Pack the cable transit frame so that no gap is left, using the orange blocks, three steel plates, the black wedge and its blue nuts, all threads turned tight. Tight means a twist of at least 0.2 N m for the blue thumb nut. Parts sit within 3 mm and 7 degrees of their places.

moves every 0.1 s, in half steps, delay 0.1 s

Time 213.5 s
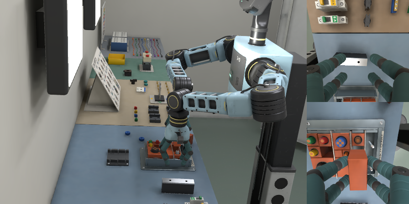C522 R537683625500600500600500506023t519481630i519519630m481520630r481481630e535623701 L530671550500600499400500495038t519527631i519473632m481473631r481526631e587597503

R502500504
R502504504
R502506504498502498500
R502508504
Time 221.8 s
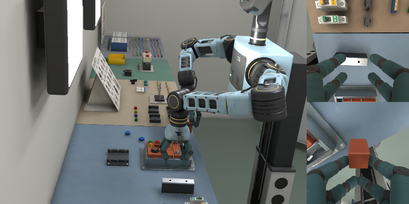C522 R555684656522597487548501588023t519481630i519521631m481506626r481494626e555616737 L530671550500600499400500495038t519527631i519473632m481473631r481526631e587597503

R398482403500448500500
R394492399500446500500e418498365
R396496399500448500500
R402500404500450502500
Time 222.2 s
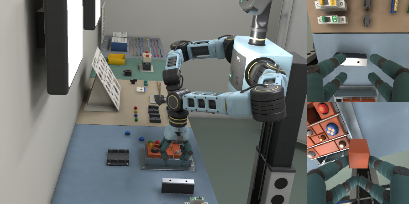C522 R539679641526596495522500598023t519481630i519521631m481506626r481494626e540616719 L529671550500600499400500495038t519527631i519473632m481473631r481526631e587597503

R423506425498460502500
R447512449498472502500
R471510476
hold
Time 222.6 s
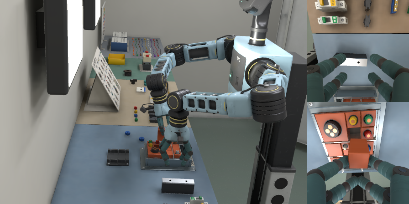C522 R525680627527596501497500600023t519481630i519521631m481506626r481494626e533616699 L530671549500600499400500495038t519527631i519473632m481473631r481526631e587597503

hold
hold
hold
R502500500500500502500
